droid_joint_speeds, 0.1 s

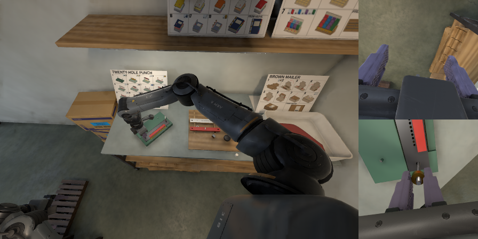R joints 84 22 -110 64 -68 5 55, 583 -196 102, 0 0 -100, -98 19 0, 21. L joints 34 6 -3 74 19 -109 16, 604 303 151, 0 0 -100, 58 -82 0, 94. Torso joints 574. Base. Camera 200 -57 813, 30 -44 -85, -82 -57 0

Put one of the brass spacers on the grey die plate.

[-0.02, -0.02, 0.00, -0.03, 0.01, 0.00, -0.01, 1.00, 0.00, 0.00, 0.00, 0.00, 0.00, 0.00, 0.00, 0.00, 0.000, 0.000, 0.000, 0.00]
